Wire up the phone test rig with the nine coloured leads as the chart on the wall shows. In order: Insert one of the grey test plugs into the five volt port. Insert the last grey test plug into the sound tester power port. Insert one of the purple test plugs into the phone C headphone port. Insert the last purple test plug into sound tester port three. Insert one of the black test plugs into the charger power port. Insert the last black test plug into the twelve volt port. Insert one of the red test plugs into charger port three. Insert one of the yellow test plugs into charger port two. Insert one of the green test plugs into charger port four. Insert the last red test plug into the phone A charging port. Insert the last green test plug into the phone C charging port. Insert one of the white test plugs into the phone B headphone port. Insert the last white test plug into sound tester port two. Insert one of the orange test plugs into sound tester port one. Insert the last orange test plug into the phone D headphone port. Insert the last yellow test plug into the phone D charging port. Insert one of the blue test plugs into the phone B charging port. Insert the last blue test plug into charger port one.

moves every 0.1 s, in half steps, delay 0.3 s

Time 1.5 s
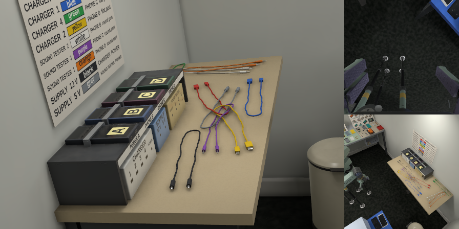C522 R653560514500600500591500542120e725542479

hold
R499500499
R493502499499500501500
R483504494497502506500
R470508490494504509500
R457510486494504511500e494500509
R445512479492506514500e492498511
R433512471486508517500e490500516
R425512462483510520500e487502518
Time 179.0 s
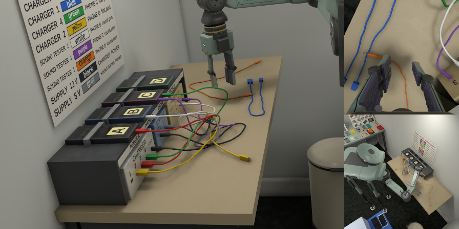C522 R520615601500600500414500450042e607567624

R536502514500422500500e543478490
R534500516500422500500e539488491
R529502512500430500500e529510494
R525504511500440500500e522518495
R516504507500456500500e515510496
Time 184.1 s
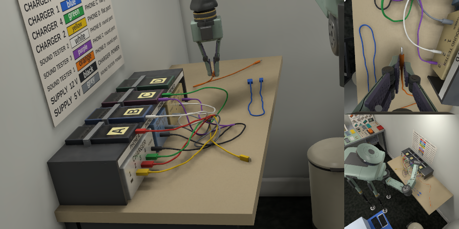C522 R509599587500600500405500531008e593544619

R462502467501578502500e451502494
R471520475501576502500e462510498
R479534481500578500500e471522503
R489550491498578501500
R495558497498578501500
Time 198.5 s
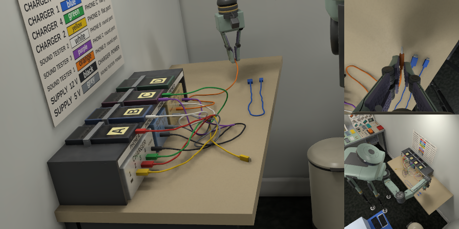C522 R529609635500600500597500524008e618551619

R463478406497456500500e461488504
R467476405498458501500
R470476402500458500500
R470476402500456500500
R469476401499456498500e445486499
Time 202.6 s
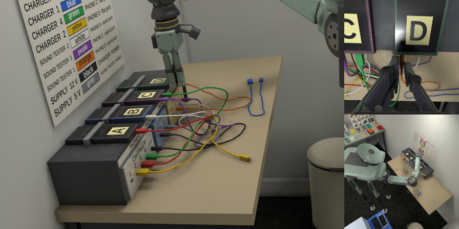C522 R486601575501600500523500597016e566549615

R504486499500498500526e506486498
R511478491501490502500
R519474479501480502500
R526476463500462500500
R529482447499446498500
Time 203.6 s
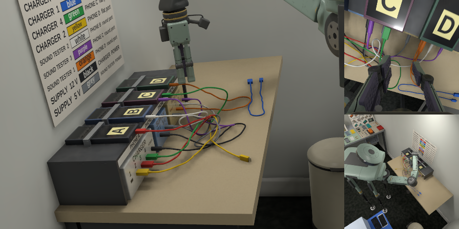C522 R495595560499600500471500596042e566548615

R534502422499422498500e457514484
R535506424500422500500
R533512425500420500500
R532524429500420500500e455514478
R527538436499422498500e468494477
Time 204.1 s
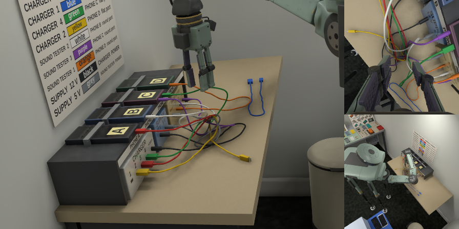C522 R503595541500600500419500558042e555551611

R526552441499420498500e465508477
R525560445499420498500e458536481
R525560445499422498500e451548476
R525556443499420498500e450544472
R525542445500428500500e454534470
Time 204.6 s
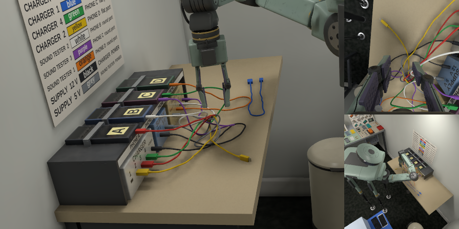C522 R511605523500600500401500483042e545556606

R523530452498438501500e463524471
R517518465500456500500
R509510477500472500500
R504504489
hold
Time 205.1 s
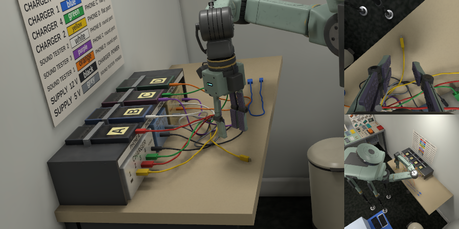C522 R517615511500600500426500433042e533563598

hold
hold
R500502500502500496471
R499506498505500493500
R499512496512500490500
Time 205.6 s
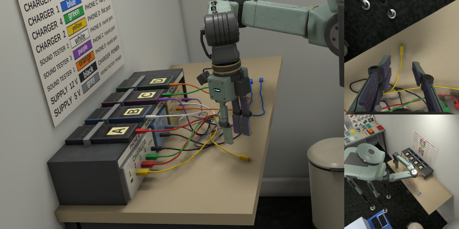C522 R517616508500600500431500427042e532564597

R498516494518500485500
R496518493523500478500
R496522493526502475500e457472434
R498524491526502475500e463454432
R498522491526502475500e468452430
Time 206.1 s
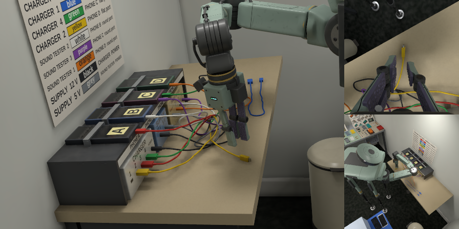C522 R517619507512599512432517428013e525563589

R499522493520500480500e474466438
R499524496517500486500e479488453
R499522498509500492500e485504473
R499520498505500496500
R499514498502500499500
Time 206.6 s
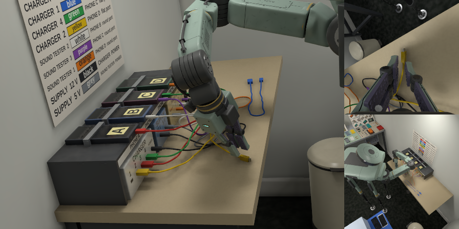C522 R517626506531589533438545436013e517554573

R500510500
R501506502
hold
R503506503
R504506505
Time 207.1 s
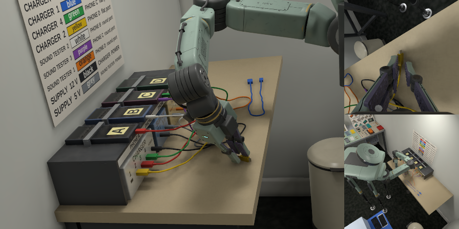C522 R516629505533588534439547437013e516556571

R504506505
R503508503
R503508503
hold
R503508503497500503500
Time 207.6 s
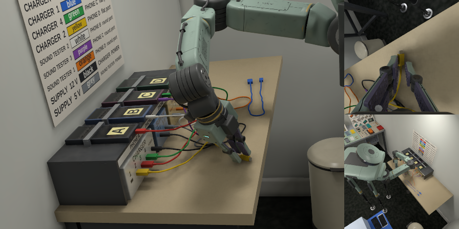C522 R517629506533588534439547437014e516556572

R503508503494500505500
R503508503495500507500
R503508503494502508500
R504508505491502511500
R504508505486500512500
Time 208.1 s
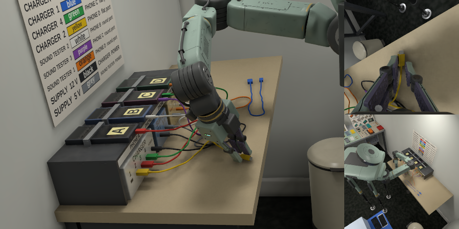C522 R518629507531590532438545435013e517556574

R505508506486500514500e524494538
R505508506486500514500e525494539
R505508506486500514500e525498539
R506508508486500514500e525506539
R506508508486500514500e525522542
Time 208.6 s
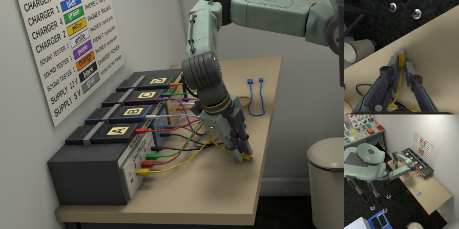C522 R519629508520596521433529431013e522555582

R506508508485500513500
R505504506485500513500
R505502506488500513500
R507502505486500514500
R505502503488500513500
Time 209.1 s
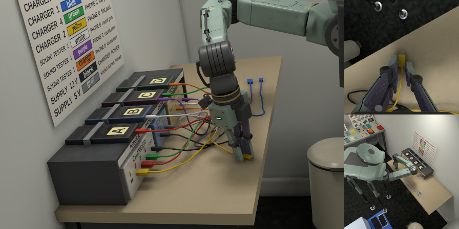C522 R520630509509599509431512429013e529558592

R503500503491500508500
hold
hold
hold
R500502500500500500494
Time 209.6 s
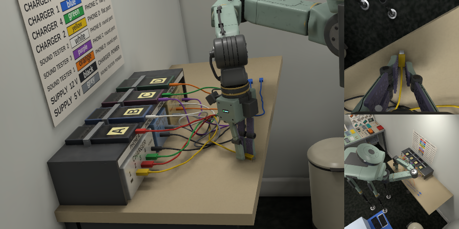C522 R521630510500600500431500428013e535560599

R500502500500500500494
R500500500500500500494
hold
hold
hold
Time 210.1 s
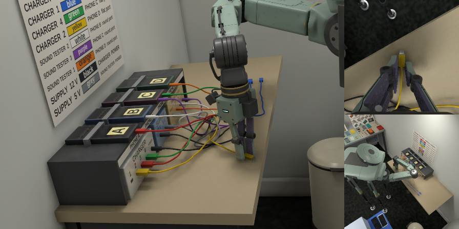C522 R521630510500600500431500428012e535560599

hold
hold
R500492500
R501482502500502500500
R500464503500508500500
R498450504500518500500
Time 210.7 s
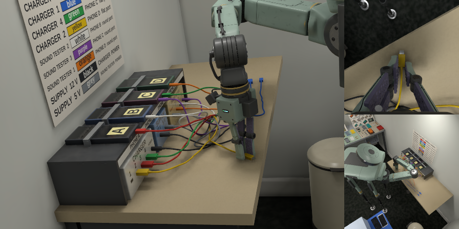C522 R521629510500600500430500428012e535560599

R494446518500534500500e525464511
R487450534500550500500e539462522
R480458554500566500500e554468533
R477466566502574499500e562472537
R477462572502580499500e568468534
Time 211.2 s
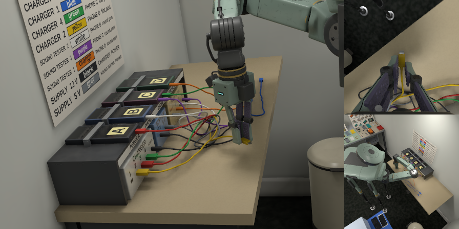C522 R519617515500600500413499451012e541553602

R477452572500580500500e571464529
R479442565500578500500e565462521
R479436562500580500500e550484518
R477440563502580499500e541494518
R475452570502580499500e547482513
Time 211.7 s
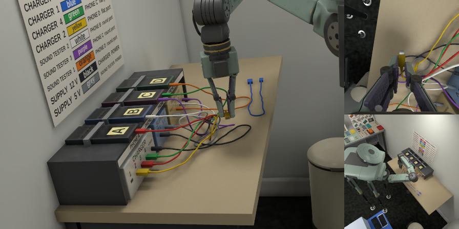C522 R513606531500600499401500513012e558545610

R475468579502580499500
R474482584501580502500e547498515
R478494589501578502500e541518521
R484500589502578499500
R484500589502580499500
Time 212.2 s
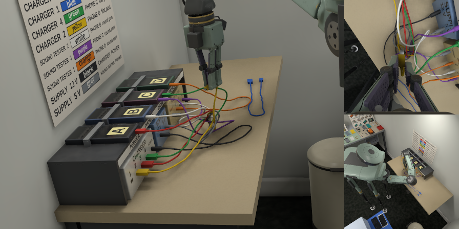C522 R507595550500600499434500575012e571542614

R482498588503578500500
R472498581501574502500e526482497
R463500571501566502500e504498499
R460508552501550502500e483522504
R461518538503534500500e475526505
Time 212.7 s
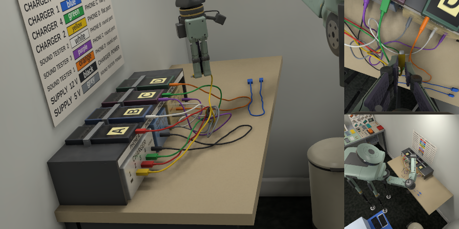C522 R501595575500600499505501600012e580542617

R468526521502520499500
R476528509
R485522504
R491514502
R496506501
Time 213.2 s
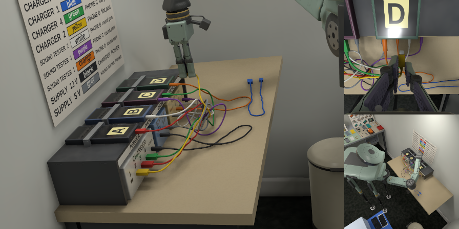C522 R493599582501600500527500596012e575547617

hold
hold
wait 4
R498500501501498502500
R496498501501496502500
R491498502
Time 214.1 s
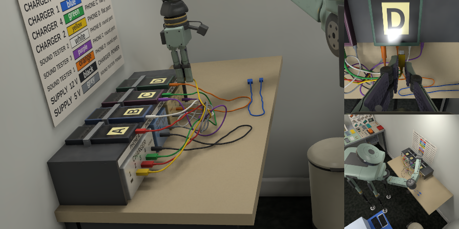C522 R492601582501600500527500596012e574548618

R487500503
R488500505
R490500503
hold
hold
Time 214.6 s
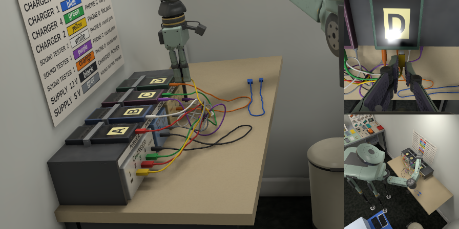C522 R490601583500600500525500597012e573548617

hold
R491500502
R487500503
R483500504
R481500505500500503500
hold
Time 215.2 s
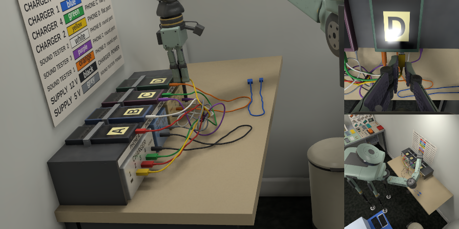C522 R489601583501600500525500597012e571548617

hold
hold
R494500502
R500500500501500504510
R500500500500500503507
hold
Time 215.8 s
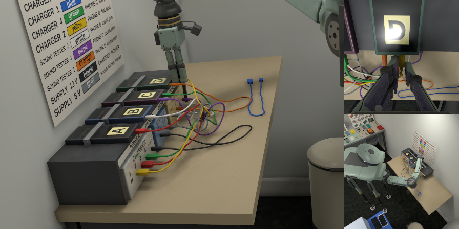C522 R488601583501600500525500597012e571549617

hold
R503498500
R503494500
R506486500500500500524
R514478504500506500500e514482498
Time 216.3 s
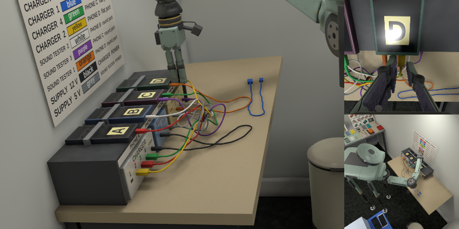C522 R488601583500600500525500597019e571549617

R526474509500512500500e530478501
R541476521501522502500e546480505
R552484534500530500500e562486508
R562492549500538500500
R569496560499542498500
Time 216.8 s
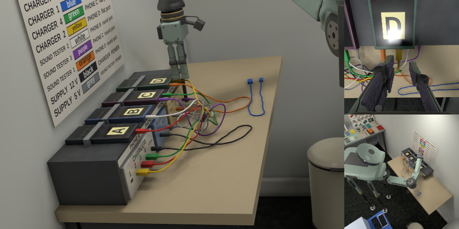C522 R492596584500600500530500595038e577545617

R570500561499544498500
R570502561500546497500e582492499
R567508558502546499500e581492494
R569516557502546499500e580498493
R564532551500546500500e573508494
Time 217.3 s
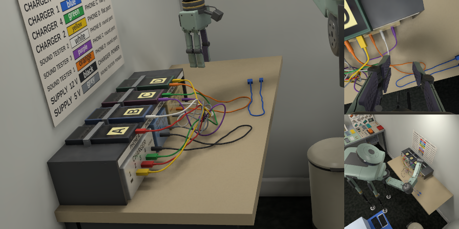C522 R509595598500600499562501579043e598544619

R558546548500544500500e565512493
R556554547500544500500
R557552546500544500500
R560546549500546500500
R564536551499546498500e557508484
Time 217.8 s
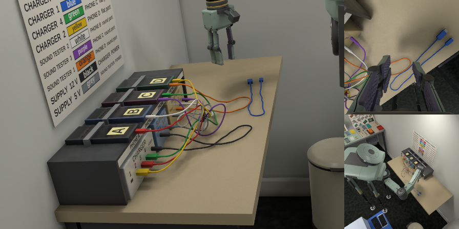C522 R527604613500600500590500544043e617546617

R569530557500546500500e560504478
R570526556502544499500e559504477
R562520549502540499500e550506479
R553518544500536500500e537504482
R537512532500526500500
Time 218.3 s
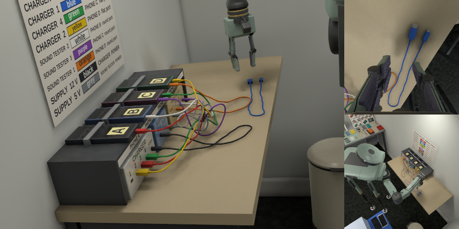C522 R543613626500600500600500504043e633549613

R523508518500516500500
R509504508
hold
R500500500
hold
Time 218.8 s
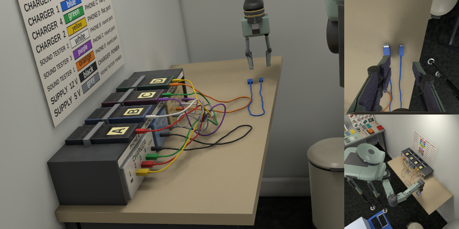C522 R552616633500600500599500484043e639550610

R499500498502500499479
R500506500
R497514500500502500500
R497526500
R496536498500502500500
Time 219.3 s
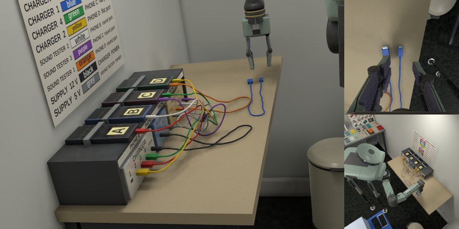C522 R552617634500600500599500484038e639550610

R496540498500502500500
R497540500500502500500
R500534500500502500500
R500526500e497506503
R500518500
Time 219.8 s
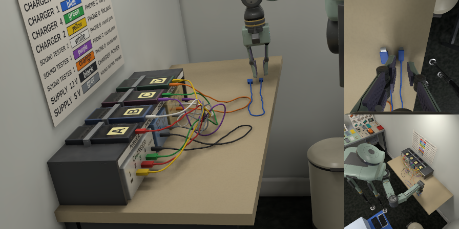C522 R551626633500600500598500482022e638555612

R500512500
hold
hold
R500500500500500500479
hold
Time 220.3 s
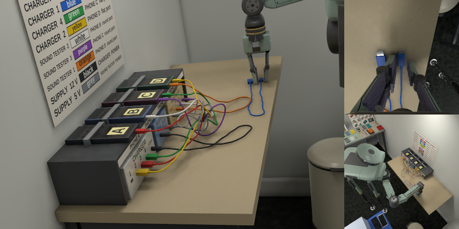C522 R551630633500600500598500481022e638556612

hold
hold
hold
hold
hold
hold
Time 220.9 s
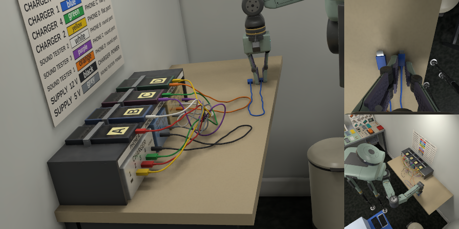C522 R551630633500600500598500481012e638556612

R500498500
R500490500
R500480500
R497462497500496500500
R494448492500492500500
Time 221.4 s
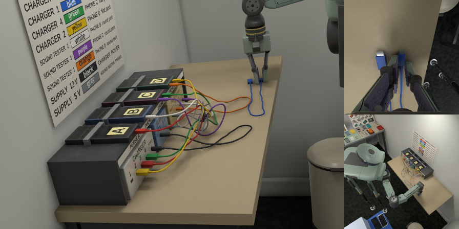C522 R551630633500600500598500481011e638556612

R486444478500486500500
R474452459500480500500e484472500
R459468438499472498500e471478509
R447482422499468498500e456484516
R441490411500466500500e450488518
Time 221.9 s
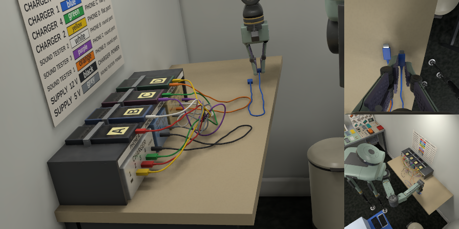C522 R548618629500600501600500491011e637551611

R443484410498466501500e445488518
R445468416498466501500e443486516
R447452422498466501500e442480512
R451438426499466498500e440492516
R455432431499466498500e435506518
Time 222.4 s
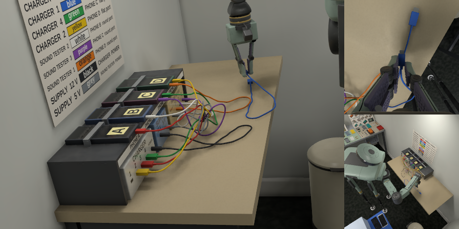C522 R534612607500600501598500521011e624546616

R454438429499466498500
R450452422498466501500
R445472416500468500500
R442486413500468500500
R440494407498466501500e401484491
